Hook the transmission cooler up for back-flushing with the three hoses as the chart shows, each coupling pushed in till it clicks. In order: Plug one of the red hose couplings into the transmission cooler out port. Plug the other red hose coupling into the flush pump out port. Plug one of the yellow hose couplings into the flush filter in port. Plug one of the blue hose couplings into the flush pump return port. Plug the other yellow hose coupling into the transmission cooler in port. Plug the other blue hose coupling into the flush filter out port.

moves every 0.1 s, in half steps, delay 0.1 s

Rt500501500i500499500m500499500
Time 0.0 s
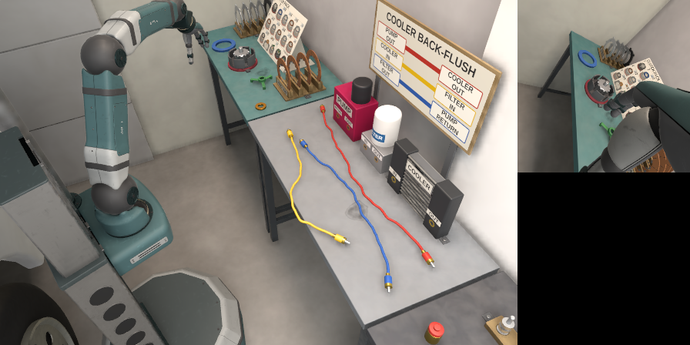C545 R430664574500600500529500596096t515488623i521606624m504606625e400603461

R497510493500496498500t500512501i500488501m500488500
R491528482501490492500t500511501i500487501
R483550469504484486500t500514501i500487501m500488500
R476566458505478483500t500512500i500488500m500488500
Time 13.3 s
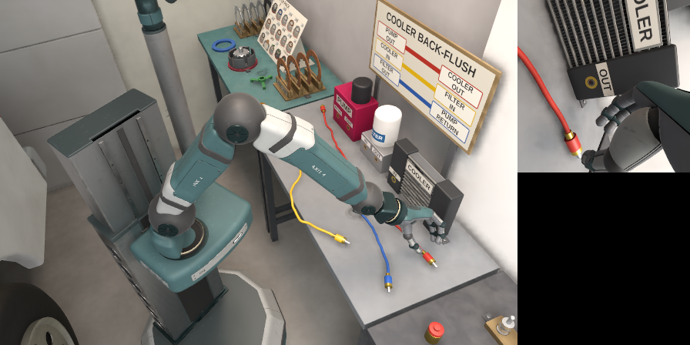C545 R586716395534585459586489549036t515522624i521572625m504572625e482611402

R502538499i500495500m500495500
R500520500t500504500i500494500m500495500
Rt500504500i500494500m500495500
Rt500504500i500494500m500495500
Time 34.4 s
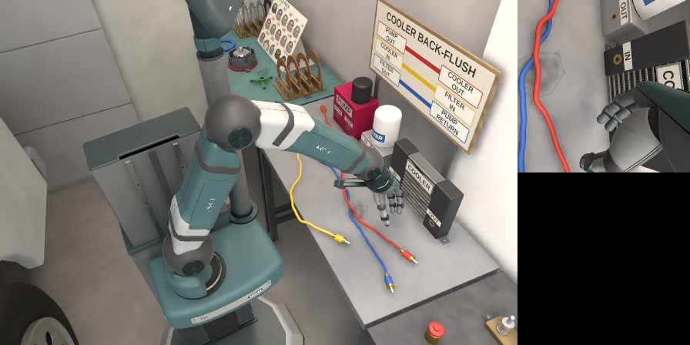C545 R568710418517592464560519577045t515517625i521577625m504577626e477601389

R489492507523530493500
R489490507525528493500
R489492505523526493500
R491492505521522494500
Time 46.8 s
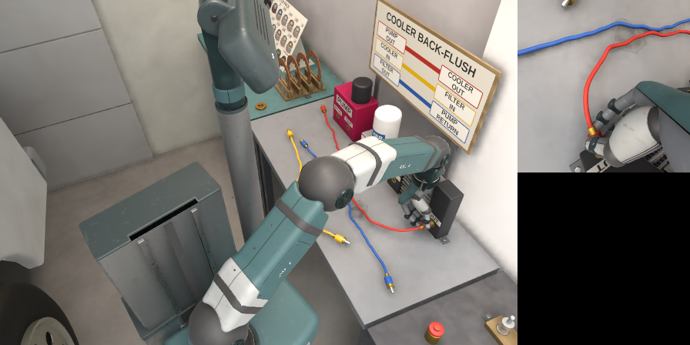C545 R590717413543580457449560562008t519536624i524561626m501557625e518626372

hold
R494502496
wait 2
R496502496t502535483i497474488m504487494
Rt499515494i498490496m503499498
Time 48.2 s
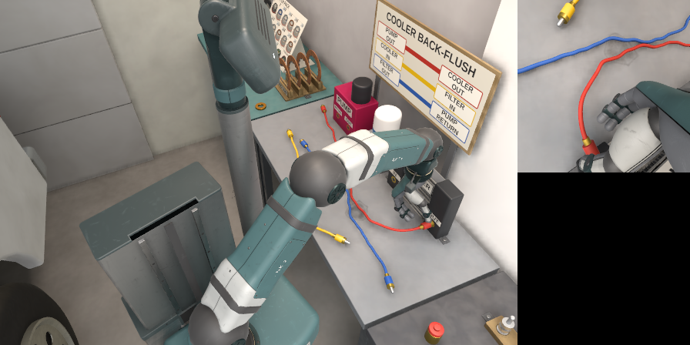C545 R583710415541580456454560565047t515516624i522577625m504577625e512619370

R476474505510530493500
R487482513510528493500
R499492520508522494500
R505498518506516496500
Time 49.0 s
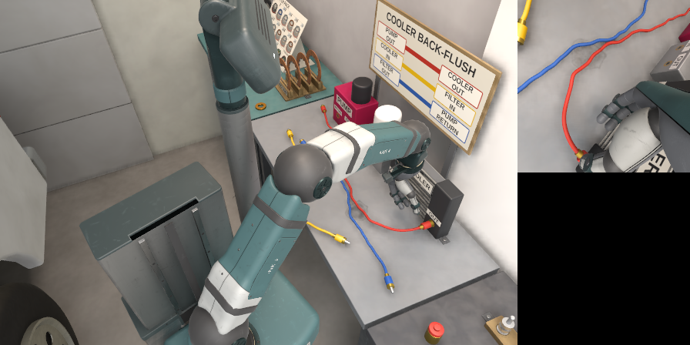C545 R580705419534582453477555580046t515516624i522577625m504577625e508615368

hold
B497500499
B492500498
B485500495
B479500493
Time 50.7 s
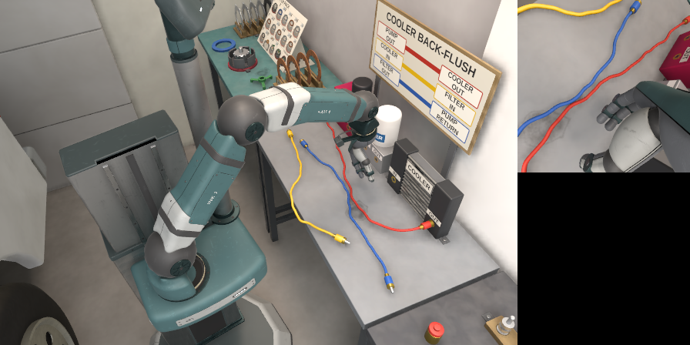C545 R557705451528582450486555582046t515516624i522577625m504577625e479615410

B424501480
B423502478
B422502476
B421502476
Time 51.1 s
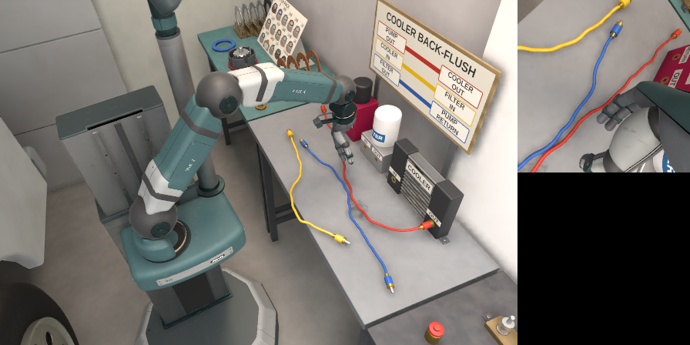C545 R545705472524582448493555583046t515516624i522577625m504577625e463615440

B422502479
B422502477
B423502478
B425502479
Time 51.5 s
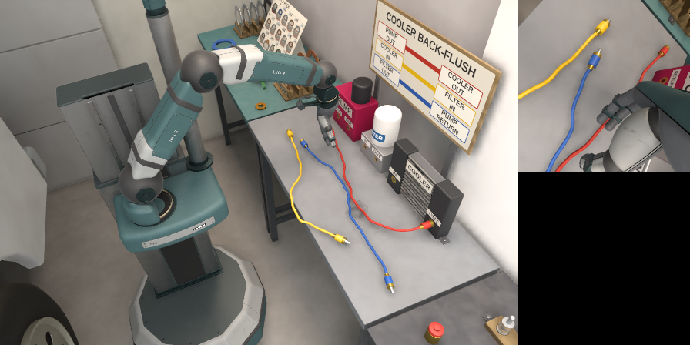C545 R537705490521582446497555583046t515516624i522577625m504577625e454615460

B426502479
B429502479
B431501481
B436501482
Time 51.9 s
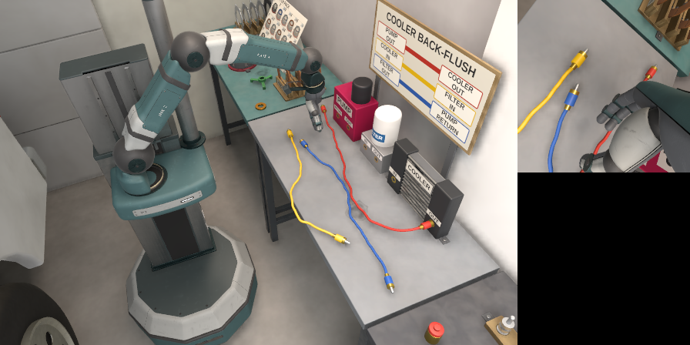C545 R528705512517582445503555583046t515516624i522577625m504577625e443615491

B439501482
B443501482
B448501485
B453501486
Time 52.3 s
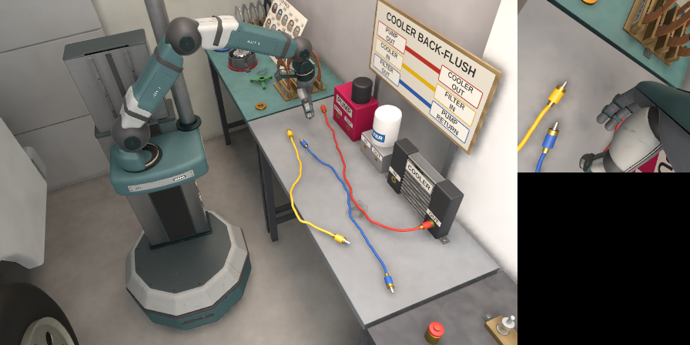C545 R523705527515582444507555583046t515516624i522577625m504577625e438615506

B458501488
B463501490
B468500492
B474500493
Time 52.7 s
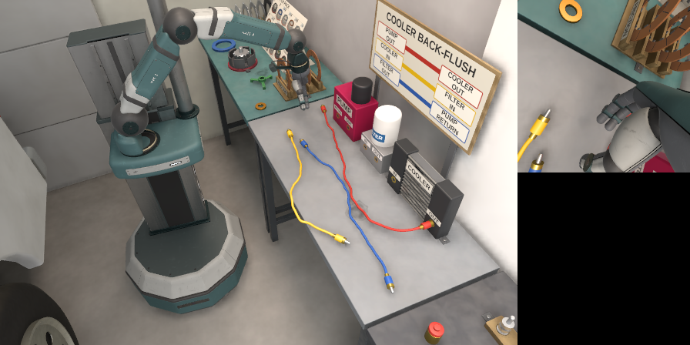C545 R519705540513582444511555583046t515516624i522577625m504577625e433615524

B480500494
B487500494
B493500497
hold
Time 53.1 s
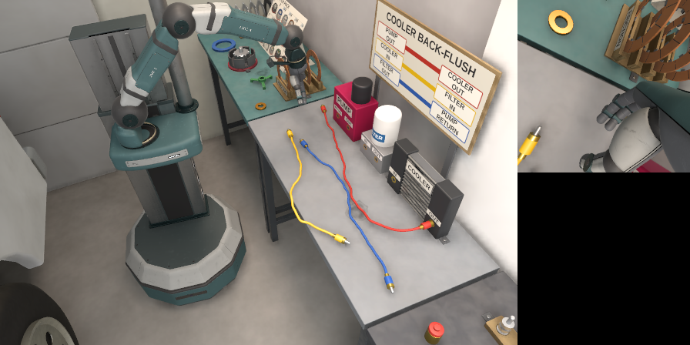C545 R518705546512582443512555582046t515516624i522577625m504577625e432615529

hold
hold
R503500501501508497500 B500500500
R506500504505516496500
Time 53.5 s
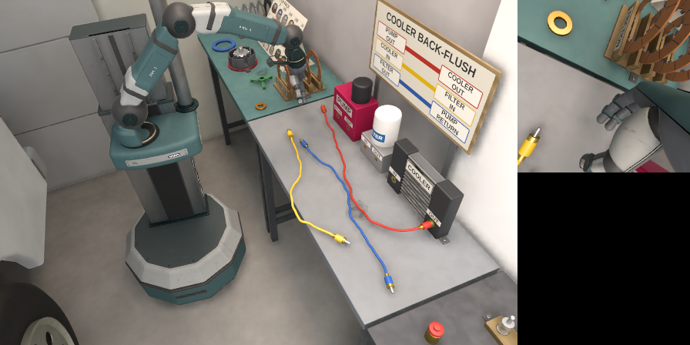C545 R518705546512582444512555582046t515516624i522577625m504577625e432615529

R511500506506524493500
R516502507509530490500
R516502507511534489500
R516500507513536489500
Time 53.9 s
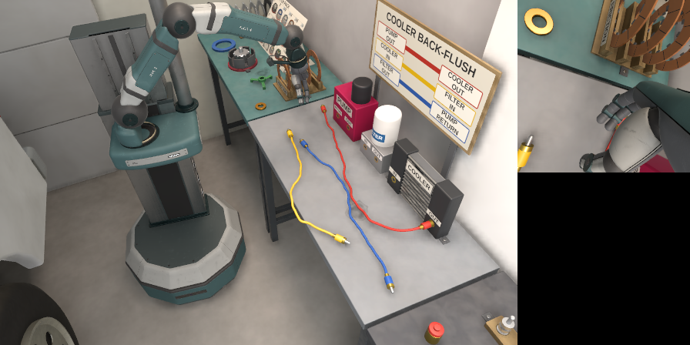C545 R520705547507584446527551582046t515516624i522577625m504577625e432615529

R516500509513536489500
R516500507514534491500
R516502507514534491500
R516502507515534490500
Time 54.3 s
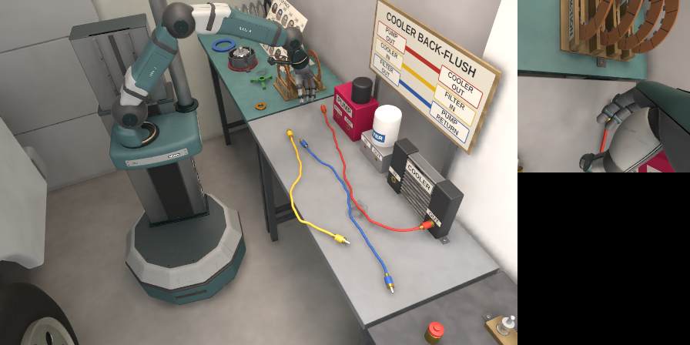C545 R523706549500588453550541576046t515516624i522577625m504577625e432615529

R516500507515534490500
R514500508516534492500
R513502506518534491500
R515502505518534491500
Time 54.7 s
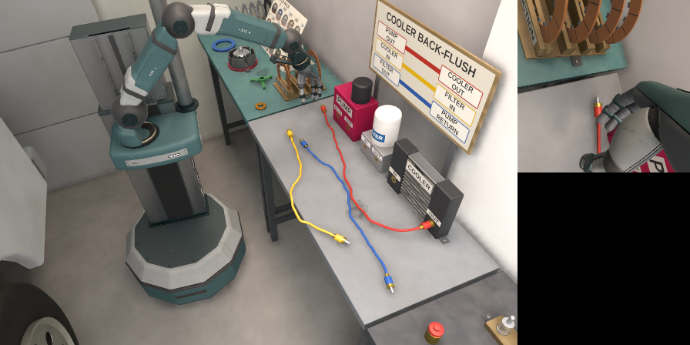C545 R526706551495593465572528563046t515516624i522577625m504577625e431615528

R515500505518532491500
R516502507518532491500
R513502506520532490500
R513500506520532490500
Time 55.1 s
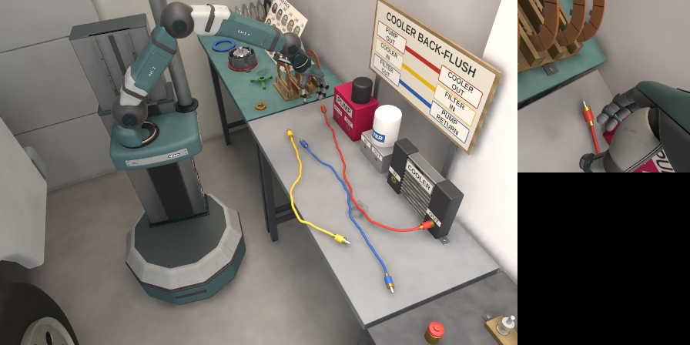C545 R530707553494598479587516547046t515516624i522577625m504577625e431614528

R513500506521532492500
R515502505522530491500
R515502505522530491500
R513502506522530491500
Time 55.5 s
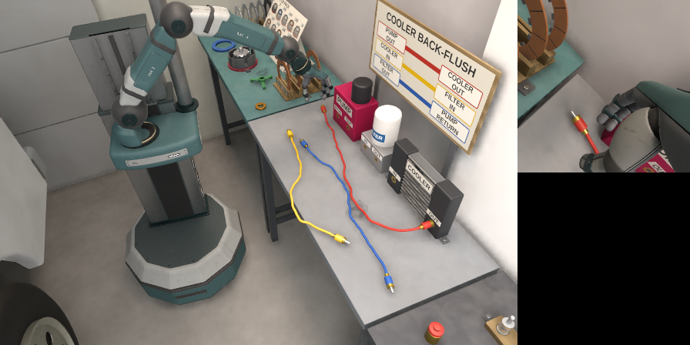C545 R533707554497600495596504528046t515516624i522577625m504577625e431614527

R513502506522528491500
R510502505523526493500
R510502503519522495500
R507500502513516495500
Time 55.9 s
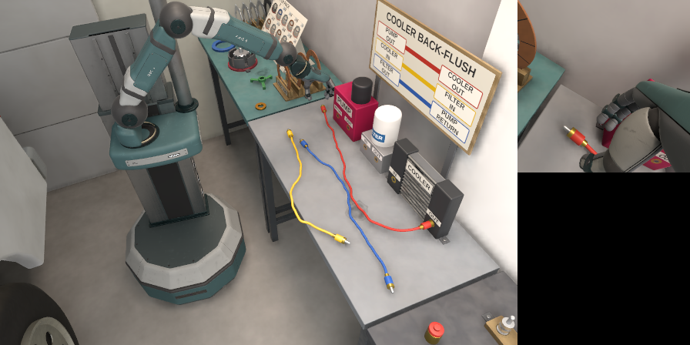C545 R535708556502600509599497511046t515516624i522577625m504577625e430614527

R503502501507508497500
hold
hold
hold
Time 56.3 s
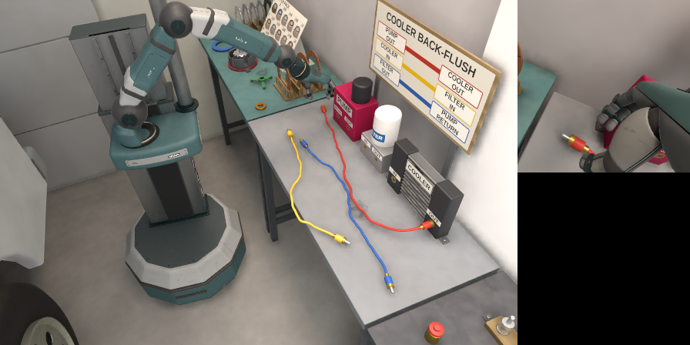C545 R536708556505599516600494503046t515516624i522577625m504577625e430614527

R509530501t500505500i500495500m500495500
R516562502
R517576504498498501500i500495500m500495500
R511566502t500504500i500495500m500495500
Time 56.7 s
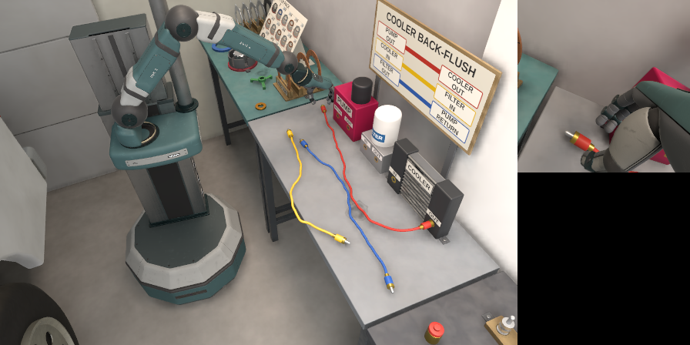C545 R538718557504599515600495504037t515521624i521572625m504573625e436619528

R504546500t500504500i500495500m500495500
R502530499i500495500m500495500
Rt500504500i500495500m500495500
R500504500t500504500i500495500m500495500
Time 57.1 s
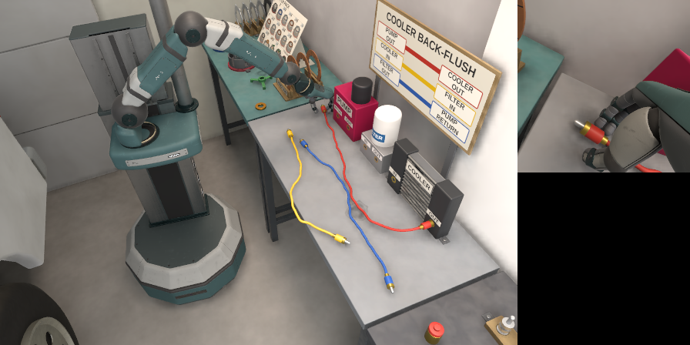C545 R539724557505599515600495504028t515524624i521567626m504567625e439622529

Rt500504500i500494500m500495500
Rt500505500i500494500m500495500
Rt500505500i500494500m500495500
Rt500505500i500494500m500495500
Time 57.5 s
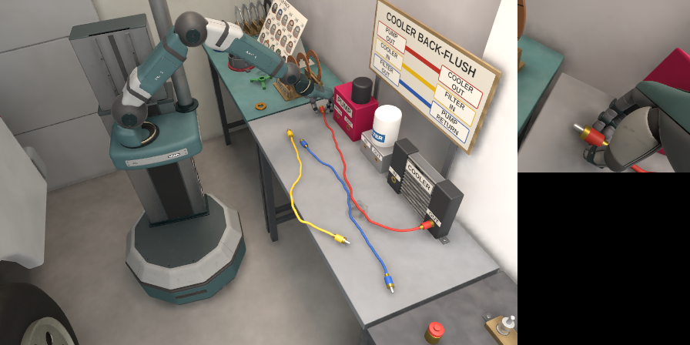C545 R539725557505599515600495504017t516528625i522560626m504561625e439622529

Rt500505500m500495500
Rt499500500i499499500m500495500
R497502499i499500499m500495500
R483502494502504499500t500507498i499494498m500499499
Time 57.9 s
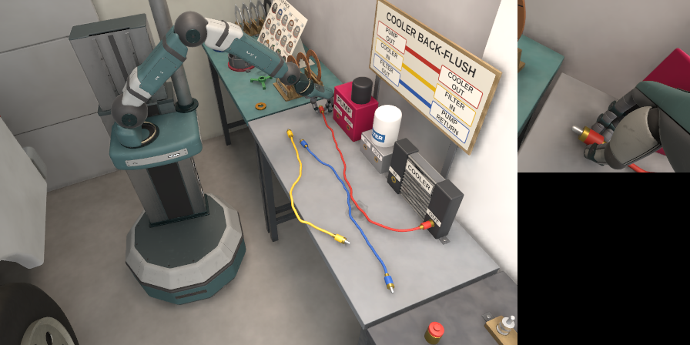C545 R539724557505599515600495504015t515528625i521559626m504556626e439622529

R466500485506508498500t501513497i500491498m500499499
R455500479514516497500t501514496i500491497m500499498
R455500477521524494500t501511498i500492498
R458500480524526491500t501509498i499493498
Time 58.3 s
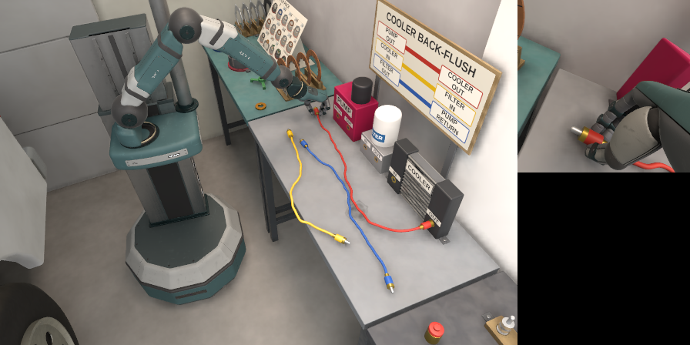C545 R533724554508597521600493496013t515530625i522558626m504557625e436619527

R466500483522522491500t501508498m500498499
R479500491513512495500t501507498
Ri500494498
Rt501507499
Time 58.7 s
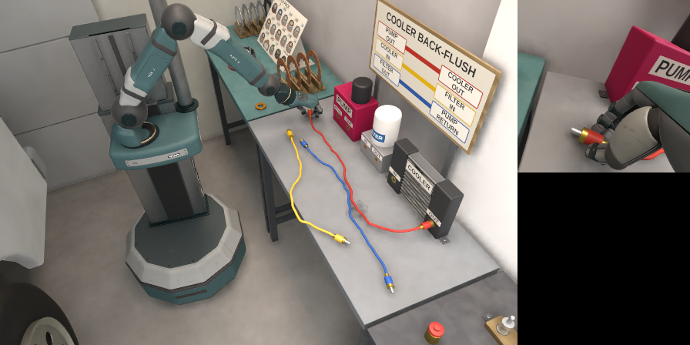C545 R527724552516593531598489482013t515530625i521558627m504557625e432614525

R500500500500500500500t501506499m500498500
hold
R500498500t502508498i499493497m500498499
R499484498t502514496i499490496m500496498
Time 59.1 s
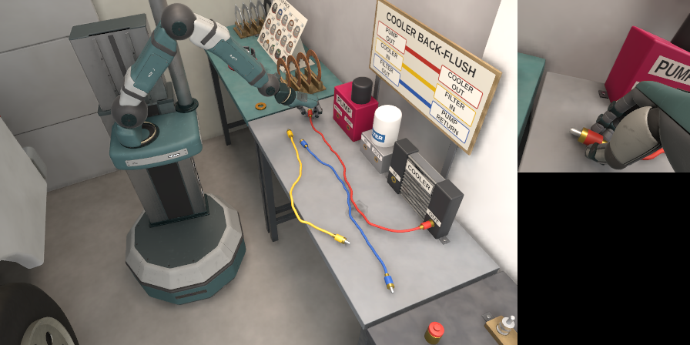C545 R527724552516594531598489482013t515529625i522558626m504557625e432614525

R497466497501502502500t503520493i498486494m500494497
R493456492506508504500t503521493
R488460485510514509500i499486495
R483470479514520514500
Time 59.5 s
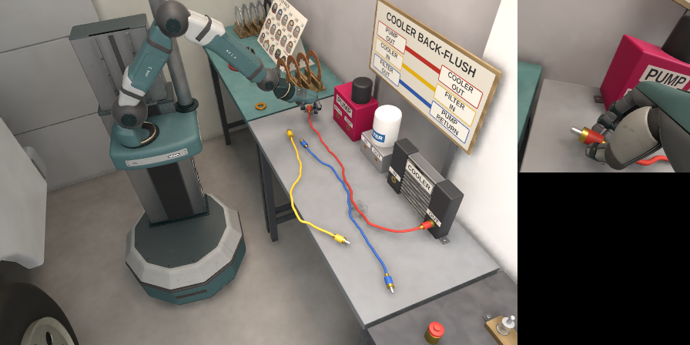C545 R526717550515593534597493477012t515531624i521558626m503557625e427610524

R478478472517524515500
R476486471517526517500
R476490471517526517500
R477492473517526515500
